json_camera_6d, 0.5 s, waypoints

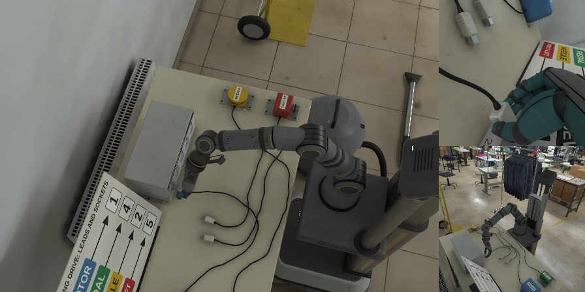R -120 144 1677, -36 31 88, -26 87 -42, 20, tips 13 22 104, 17 55 105, 3 55 105. Base. Camera 1633, 0 -43 -90
{"arm": {"position": [-0.120, 0.144, 1.677], "rotation": [0.894, 0.380, 0.235, -0.261, 0.871, -0.416], "gripper": 0.020, "thumb": [0.013, 0.022, 0.104], "index": [0.017, 0.055, 0.105], "middle": [0.003, 0.055, 0.105]}, "base": [0.000, 0.000, 0.000]}

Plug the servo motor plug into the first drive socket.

{"arm": {"position": [-0.128, 0.142, 1.678], "rotation": [0.894, 0.381, 0.236, -0.262, 0.871, -0.416], "gripper": 0.005, "thumb": [0.015, 0.043, 0.098], "index": [0.017, 0.042, 0.101], "middle": [0.003, 0.047, 0.102]}, "base": [0.000, 0.000, 0.000]}
